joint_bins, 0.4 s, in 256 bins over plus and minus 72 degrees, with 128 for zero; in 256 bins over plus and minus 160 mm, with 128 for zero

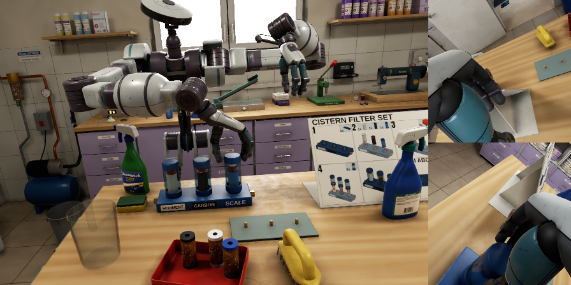R joints 102 15 -88 85 104 -58 -35, 662 217 165, 1 1 -100, -16 99 0, 62, tips 21 17 154, 30 99 155, 6 99 155. L joints 135 95 -95 133 73 -84 52, 506 459 352, 1 0 -100, -96 -27 0, 46, tips 21 -25 153, 30 -91 155, 6 -91 155. Torso joints 512. Base. Camera 1613 166 522, -95 0 -31, 2 100 -7

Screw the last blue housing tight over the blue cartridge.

125 110 135 96 147 82 53 132 128 128 128 128 128 128 128 128 128 128 128 128 128 128 128 128 99 128 128 128 128 128 128 128 128 128 128 128 128 128
